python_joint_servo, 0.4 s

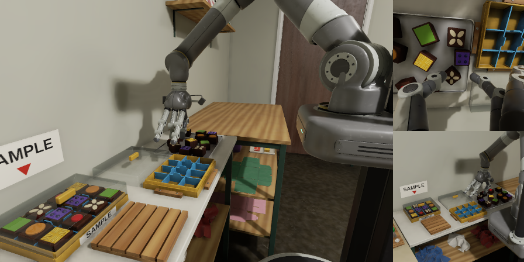R joints 40 39 34 106 -36 51 -100, 575 -100 76, 0 9 -100, -2 100 9, 52, tips 0 -39 176, 30 120 161, 0 37 178, -30 124 158. Torso joints 706. Camera 241 657 336, 31 -91 -28, -95 -32 0
arm.servo_j([0.700, 0.681, 0.585, 1.853, -0.623, 0.885, -1.749])
arm.gripper.move(0.052)
arm.move_thumb(0.000, -0.039, 0.176)
arm.move_index(0.030, 0.120, 0.161)
arm.move_middle(0.000, 0.037, 0.178)
arm.move_ring(-0.030, 0.124, 0.158)
torso.move(0.706)

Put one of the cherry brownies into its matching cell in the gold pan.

arm.servo_j([0.675, 0.807, 0.513, 1.617, -0.700, 0.988, -1.853])
arm.move_index(0.030, 0.125, 0.157)
arm.move_ring(-0.030, 0.125, 0.157)
